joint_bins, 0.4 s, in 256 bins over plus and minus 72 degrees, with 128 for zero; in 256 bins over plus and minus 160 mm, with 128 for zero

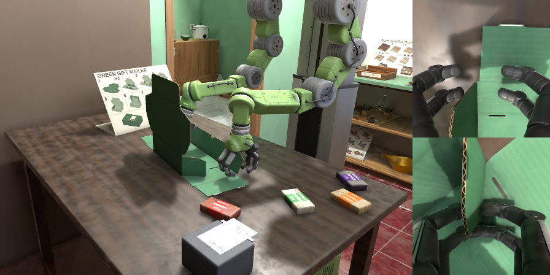R joints -12 -15 44 62 19 -82 157, 540 -119 9, 38 0 -92, -47 -86 -20, 0, tips 18 -9 131, 18 6 129, -18 4 129, -18 -5 129. L joints -3 -27 52 69 38 -116 -135, 415 181 16, 1 0 -100, 100 6 1, 49, tips 18 33 131, 18 -32 131, -18 -32 131, -18 32 131. Torso joints 706. Base. Camera 1003 1071 544, -43 -83 -35, -89 45 2

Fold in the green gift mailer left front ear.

128 128 128 128 128 128 128 0 128 128 128 128 128 128 128 128 128 128 128 128 124 145 126 114 129 126 133 99 128 128 128 128 128 128 128 128 128 128 128 128 128 128 128 128
